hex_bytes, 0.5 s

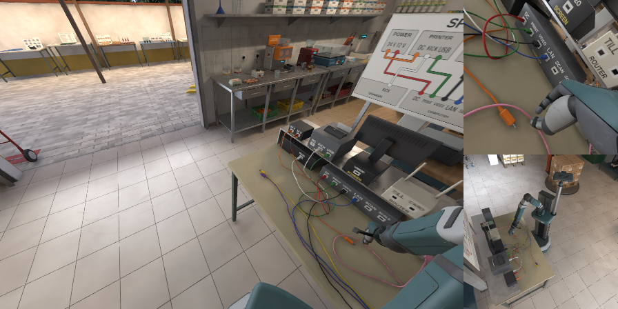R 583 729 253, 4 99 -10, 67 5 74, 2, tips 15 35 124, 16 59 125, 6 44 74. Base. Head 32 42. Camera 766, 0 67 74, 100 0 0

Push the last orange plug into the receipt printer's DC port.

81C80F900800800800F49800800800800800800800800800800800800800800
